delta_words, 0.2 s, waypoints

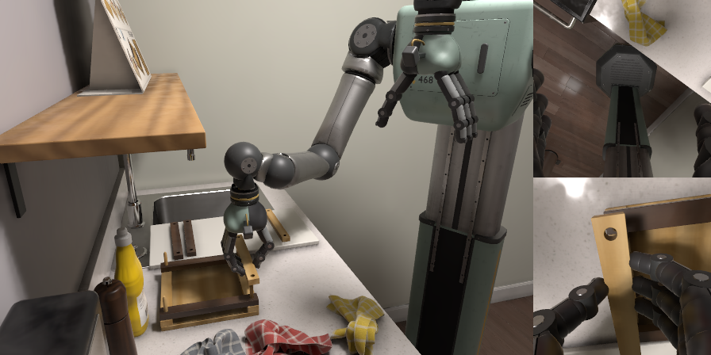R -48 459 736, 0 100 -1, -98 0 -19, 18, tips 0 -20 144, 23 14 146, 0 15 146, -23 16 146. L 266 138 656, 0 100 0, -70 0 71, 126, tips 0 76 145, 23 -74 147, 0 -74 147, -23 -74 147. Base. Camera 1465, 0 33 94, 100 1 0

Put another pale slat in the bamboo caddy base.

R left 3 up 1 near 1 tipaway 0 close 15t500525489i500484493m500484494r500486495 L right 0 tipaway 0 B500500500
